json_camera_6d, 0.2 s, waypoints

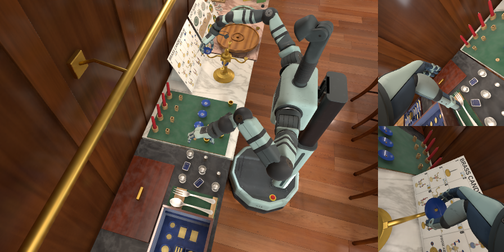R 118 -494 1709, 3 58 81, -92 33 -20, 52, tips 12 6 105, 20 72 106, 5 70 105, -9 35 52. L 56 62 1150, 2 56 83, 96 21 -17, 81, tips 13 10 103, 18 -89 104, 3 -89 105, -11 -90 102. Base. Camera 1344, -2 -56 -83
{"right": {"position": [0.118, -0.494, 1.709], "rotation": [0.386, 0.745, -0.545, -0.922, 0.330, -0.201], "gripper": 0.052, "thumb": [0.012, 0.006, 0.105], "index": [0.020, 0.072, 0.106], "middle": [0.005, 0.070, 0.105], "ring": [-0.009, 0.035, 0.052]}, "left": {"position": [0.056, 0.062, 1.150], "rotation": [0.269, -0.800, 0.536, 0.963, 0.212, -0.167], "gripper": 0.081, "thumb": [0.013, 0.010, 0.103], "index": [0.018, -0.089, 0.104], "middle": [0.003, -0.089, 0.105], "ring": [-0.011, -0.090, 0.102]}, "base": [0.000, 0.000, 0.000]}

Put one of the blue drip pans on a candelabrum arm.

{"right": {"position": [0.119, -0.495, 1.709], "rotation": [0.386, 0.745, -0.545, -0.922, 0.330, -0.202], "gripper": 0.049, "thumb": [0.012, 0.008, 0.105], "index": [0.020, 0.070, 0.106], "middle": [0.005, 0.070, 0.105], "ring": [-0.009, 0.035, 0.051]}, "left": {"position": [0.057, 0.062, 1.150], "rotation": [0.269, -0.800, 0.537, 0.963, 0.212, -0.167], "gripper": 0.081, "thumb": [0.013, 0.010, 0.103], "index": [0.018, -0.089, 0.104], "middle": [0.003, -0.089, 0.105], "ring": [-0.011, -0.090, 0.102]}, "base": [0.000, 0.000, 0.000]}
